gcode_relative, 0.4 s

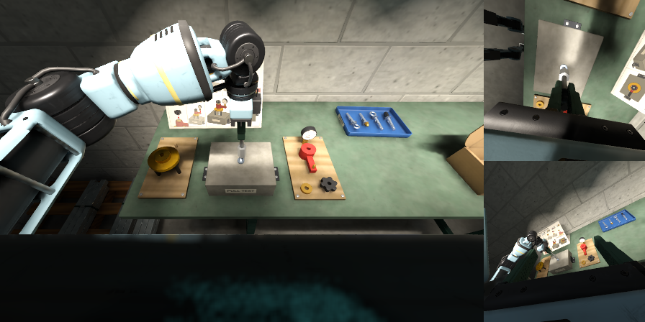R 107 -353 501, 96 18 -22, 10 -93 -35, 110. L 476 2 207, 0 0 -100, 100 -1 0, 11. Base. Head 0 53. Camera 128 0 541, 60 0 -80, 0 -100 0

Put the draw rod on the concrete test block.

T2 G91 G1 X-1.9 Y1.0 Z-1.8 A0.0 B0.0 C1.0 S0.0
